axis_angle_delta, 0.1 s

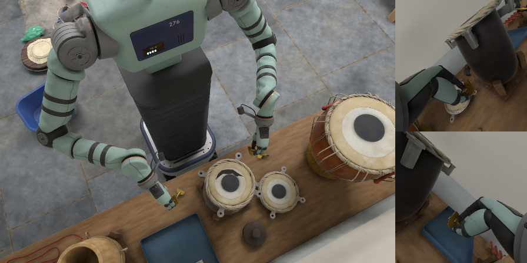R 478 -181 904, 29 17 -94, 95 9 31, 2, tips 13 28 105, 13 48 105, 6 37 55. L 436 166 892, 11 -22 -97, -95 26 -17, 1, tips 13 -30 105, 13 -50 105, 5 -38 55. Base. Camera 613 -148 1851, -33 15 -93, 44 90 0

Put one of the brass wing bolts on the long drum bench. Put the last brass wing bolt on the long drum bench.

right position: -1.9 -1.6 -5.3; rotation: -0.89 0.06 0.45 18.2; gripper: 0.0; thumb: 0.1 0.9 -0.3; index: 0.1 -0.8 -0.3; middle: 0.0 0.0 -0.1
left position: 0.1 0.3 -5.2; rotation: 0.92 -0.19 -0.34 17.8; gripper: 0.0; thumb: 0.1 -0.8 -0.3; index: 0.1 0.7 -0.2; middle: 0.0 0.0 -0.1
base: 0.0 0.0 0.0
